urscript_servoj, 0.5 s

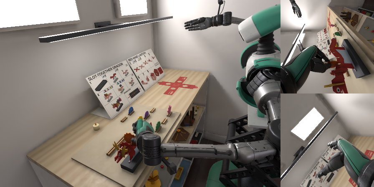R joints 28 112 24 135 -116 58 -23, 469 -229 492, 82 56 -14, 56 -83 -2, 96, tips 15 -12 123, 21 106 124, 4 106 125, -13 107 122, -28 104 102. L joints 124 103 -115 81 151 -69 -139, 464 531 145, 79 -10 -61, -1 98 -18, 0, tips 15 -39 124, 17 -53 126, 6 -45 64, -10 -42 57, -22 -41 52. Torso joints 226. Base. Camera 155 941 580, 49 -76 -43, -86 -50 -10
servoj([0.4809, 1.9498, 0.4251, 2.3597, -2.0227, 1.0087, -0.4099]) # right
rq_move(0) # right
set_thumb([0.015, -0.012, 0.123]) # right
set_index([0.021, 0.106, 0.124]) # right
set_middle([0.004, 0.106, 0.125]) # right
set_ring([-0.013, 0.107, 0.122]) # right
set_little([-0.028, 0.104, 0.102]) # right
servoj([2.1610, 1.7908, -2.0073, 1.4060, 2.6385, -1.2042, -2.4241]) # left
rq_move(255) # left
set_thumb([0.015, -0.039, 0.124]) # left
set_index([0.017, -0.053, 0.126]) # left
set_middle([0.006, -0.045, 0.064]) # left
set_ring([-0.010, -0.042, 0.057]) # left
set_little([-0.022, -0.041, 0.052]) # left
set_torso([0.226])
set_base([0.000, 0.000, 0.0000])

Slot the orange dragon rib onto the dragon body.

servoj([2.1429, 1.7834, -2.0657, 1.3947, 2.6852, -1.1765, -2.4978]) # left
set_thumb([0.017, -0.047, 0.122]) # left
set_index([0.018, -0.045, 0.123]) # left
set_ring([-0.010, -0.043, 0.057]) # left
set_little([-0.021, -0.041, 0.052]) # left
set_base([0.000, 0.000, 0.0001])
